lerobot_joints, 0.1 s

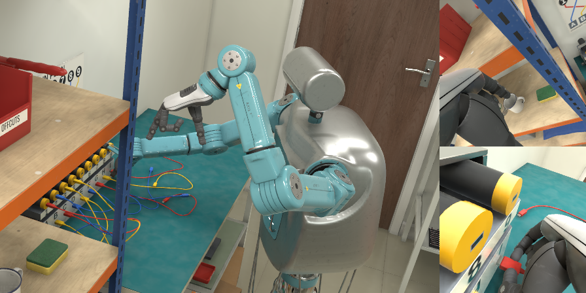R joints 56 21 -40 51 1 -90 136, 626 -408 811, 43 -11 -90, -36 -93 -5, 5, tips 16 33 106, 18 60 108, 6 46 62. L joints 124 46 -56 87 80 -115 36, 474 300 1342, 0 0 -100, -100 0 0, 72, tips 15 12 123, 16 -105 124, 6 -44 74. Torso joints 299. Base. Camera 565 1472 1938, -14 -88 -46, -99 9 14
{"right_j1.pos": 56.0, "right_j2.pos": 21.3, "right_j3.pos": -40.3, "right_j4.pos": 51.4, "right_j5.pos": 0.6, "right_j6.pos": -89.7, "right_j7.pos": 136.4, "right_grip.pos": 5, "right_thumb_x.pos": 15.6, "right_thumb_y.pos": 33.2, "right_thumb_z.pos": 106.2, "right_index_x.pos": 18.2, "right_index_y.pos": 59.8, "right_index_z.pos": 107.9, "right_middle_x.pos": 6.5, "right_middle_y.pos": 45.6, "right_middle_z.pos": 62.4, "left_j1.pos": 123.5, "left_j2.pos": 46.4, "left_j3.pos": -55.9, "left_j4.pos": 87.2, "left_j5.pos": 80.1, "left_j6.pos": -115.2, "left_j7.pos": 36.3, "left_grip.pos": 75, "left_thumb_x.pos": 15.2, "left_thumb_y.pos": 12.3, "left_thumb_z.pos": 123.0, "left_index_x.pos": 15.5, "left_index_y.pos": -105.4, "left_index_z.pos": 123.8, "left_middle_x.pos": 6.1, "left_middle_y.pos": -43.8, "left_middle_z.pos": 74.3, "t1.pos": 299.4, "forward.pos": 0.0, "left.pos": 0.0, "turn_left.pos": 0.0}

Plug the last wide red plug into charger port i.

{"right_j1.pos": 57.3, "right_j2.pos": 20.5, "right_j3.pos": -40.3, "right_j4.pos": 48.7, "right_j5.pos": 0.7, "right_j6.pos": -88.4, "right_j7.pos": 135.9, "right_grip.pos": 0, "right_thumb_x.pos": 20.1, "right_thumb_y.pos": 49.3, "right_thumb_z.pos": 96.8, "right_index_x.pos": 22.6, "right_index_y.pos": 41.4, "right_index_z.pos": 95.8, "right_middle_x.pos": 6.5, "right_middle_y.pos": 45.6, "right_middle_z.pos": 62.5, "left_j1.pos": 123.5, "left_j2.pos": 46.2, "left_j3.pos": -56.1, "left_j4.pos": 86.9, "left_j5.pos": 80.0, "left_j6.pos": -115.1, "left_j7.pos": 36.2, "left_grip.pos": 75, "left_thumb_x.pos": 15.2, "left_thumb_y.pos": 12.0, "left_thumb_z.pos": 123.1, "left_index_x.pos": 15.9, "left_index_y.pos": -105.7, "left_index_z.pos": 124.2, "left_middle_x.pos": 6.1, "left_middle_y.pos": -43.8, "left_middle_z.pos": 74.2, "t1.pos": 299.4, "forward.pos": 0.2, "left.pos": 0.1, "turn_left.pos": 0.0}
